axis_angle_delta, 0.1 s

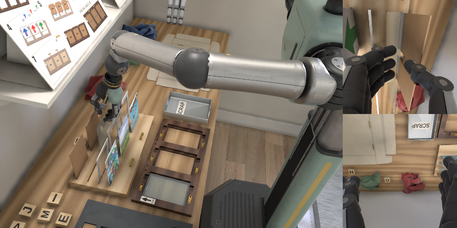R 530 -280 408, 0 0 -100, 0 100 0, 126, tips 0 -75 145, 23 74 147, 0 74 147, -23 74 147. L 723 116 173, 25 -1 -97, 97 -4 25, 13, tips 0 16 145, 23 -15 147, 0 -15 147, -23 -15 147. Base. Camera 414 912 963, 6 -73 -68, -99 -15 8

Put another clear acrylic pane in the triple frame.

right position: 0.0 0.0 0.0
left position: -0.1 0.0 -1.3; rotation: 0.34 0.90 0.29 0.1; gripper: 1.3; thumb: 0.0 0.0 0.0; index: 0.0 0.0 -0.1; middle: 0.0 0.0 0.0; ring: 0.0 0.0 -0.1
base: 0.0 0.0 0.0
